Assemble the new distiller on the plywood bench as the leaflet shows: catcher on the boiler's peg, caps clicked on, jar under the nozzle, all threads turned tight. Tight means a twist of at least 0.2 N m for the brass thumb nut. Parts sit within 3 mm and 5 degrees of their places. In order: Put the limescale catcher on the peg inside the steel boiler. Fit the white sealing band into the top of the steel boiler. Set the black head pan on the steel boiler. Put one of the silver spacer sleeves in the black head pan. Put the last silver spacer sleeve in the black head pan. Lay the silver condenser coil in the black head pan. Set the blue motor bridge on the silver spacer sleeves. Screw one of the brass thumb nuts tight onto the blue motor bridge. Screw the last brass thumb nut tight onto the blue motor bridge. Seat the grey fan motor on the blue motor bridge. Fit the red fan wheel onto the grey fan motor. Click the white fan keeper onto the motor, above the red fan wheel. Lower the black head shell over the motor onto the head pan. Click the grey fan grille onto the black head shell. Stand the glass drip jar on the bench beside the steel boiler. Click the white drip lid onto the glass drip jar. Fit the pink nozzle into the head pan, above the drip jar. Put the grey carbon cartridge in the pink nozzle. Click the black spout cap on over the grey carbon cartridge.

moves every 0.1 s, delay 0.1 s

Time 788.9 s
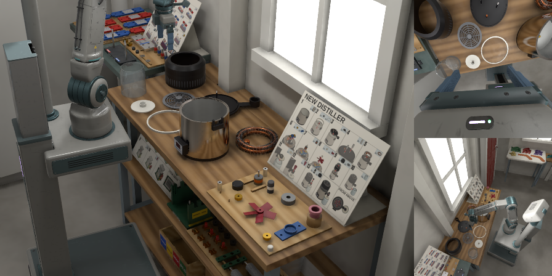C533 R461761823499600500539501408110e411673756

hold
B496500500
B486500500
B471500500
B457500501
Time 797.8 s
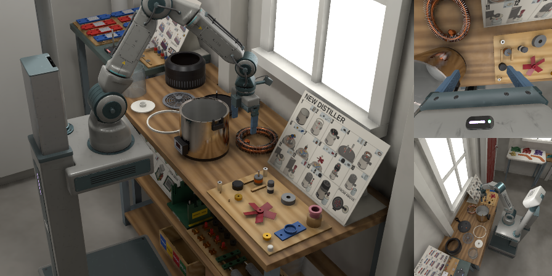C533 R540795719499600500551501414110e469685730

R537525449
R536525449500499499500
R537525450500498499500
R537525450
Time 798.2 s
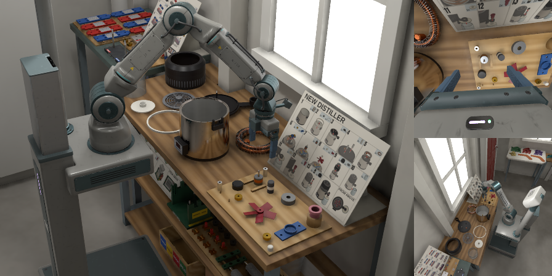C533 R553804701499600500553501415110e482694724

R537525450
R535527453499499499500
R532529458
R521528473
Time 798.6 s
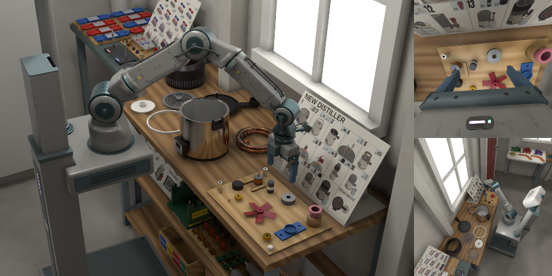C533 R568815681499600500554500416110e497710712

R510525487
R503514498
R502505500
hold
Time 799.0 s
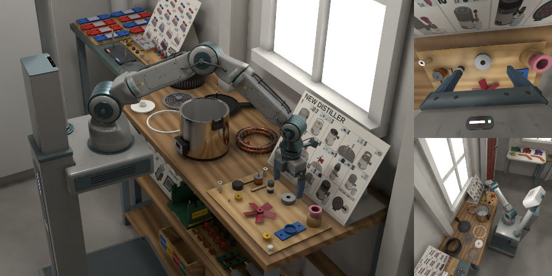C533 R573824675500600500554500416110e503720707

hold
hold
R499500500500500500460
R499500500500500500460
R500500500500500500460
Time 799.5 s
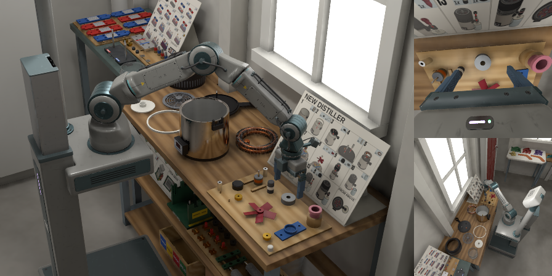C533 R573824675500600500554500416108e503720707

R500499500500500500487
hold
R500500500
hold
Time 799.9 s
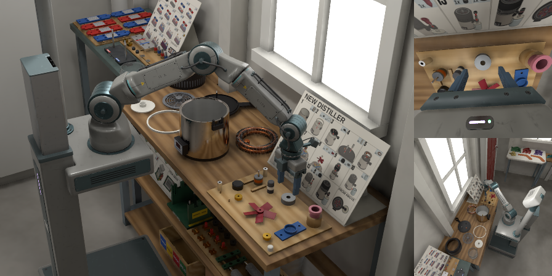C533 R573823675500600500554500416064e503720707

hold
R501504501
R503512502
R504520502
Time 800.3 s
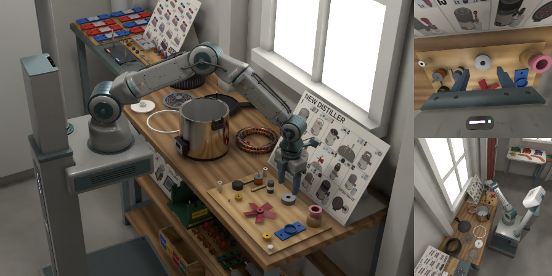C533 R573824675500600500554500416064e503720707

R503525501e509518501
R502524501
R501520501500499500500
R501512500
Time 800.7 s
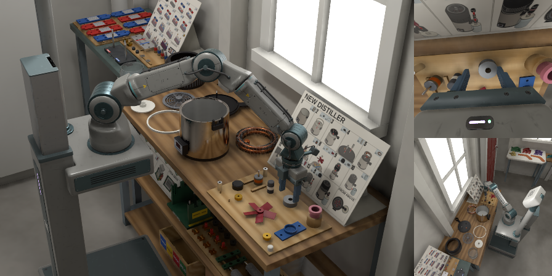C533 R574834676500600500554499416064e507727707

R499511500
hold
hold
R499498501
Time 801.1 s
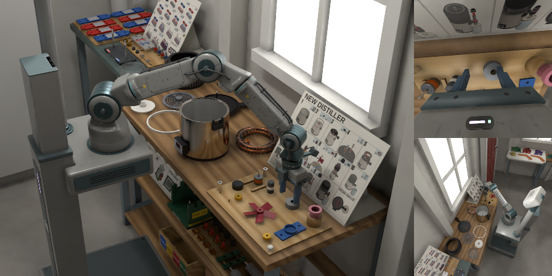C533 R575834676502600498554498416063e507727707

R499485499
R503475491
R505473484
R506488484
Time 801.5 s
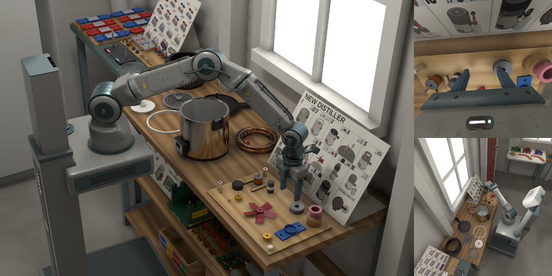C533 R575827674500600499554499416064e505725705

R504502489
R501506495
hold
hold
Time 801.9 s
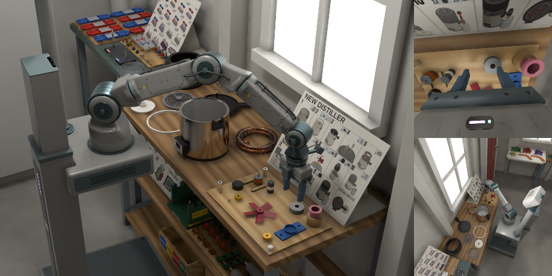C533 R577827670500600500554500416064e506727703

hold
hold
R501496498500505500500
R503492496500511500500
R504492493500519500500
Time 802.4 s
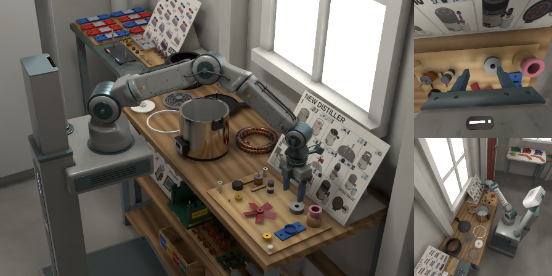C533 R577826669500600500551500414064e506727703

R505496491500524500500
R505498489500526500500
R505500490500525500500
R504506493500519499500
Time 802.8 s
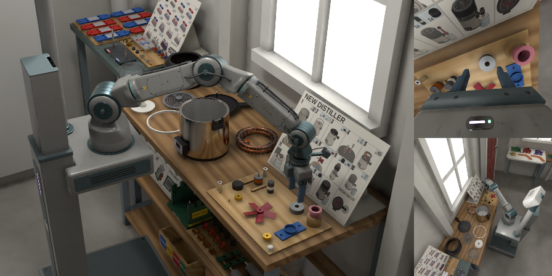C533 R579824666500600500524500403064e507729703

R502510496500512499500
R501508498
R500503499
hold
